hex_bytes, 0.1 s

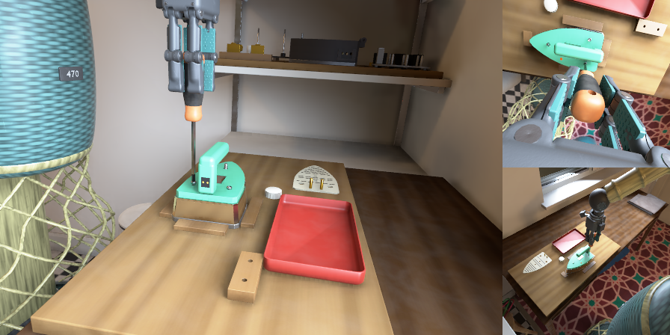R -85 41 535, 0 100 -1, -27 0 -96, 31. Camera 280, 2 31 95, 100 -5 0

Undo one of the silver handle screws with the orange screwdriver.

8068038007FF80D535C4D
